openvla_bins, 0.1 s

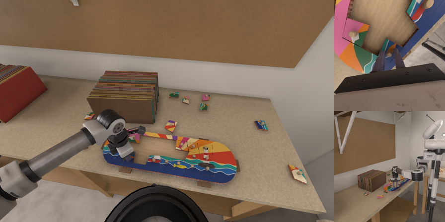R -169 186 592, 0 68 73, 60 59 -54, 24. Base. Head -10 47. Camera 596, 0 -68 -73

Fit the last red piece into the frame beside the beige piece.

129 126 125 128 128 128 75 128 128 128 128 128
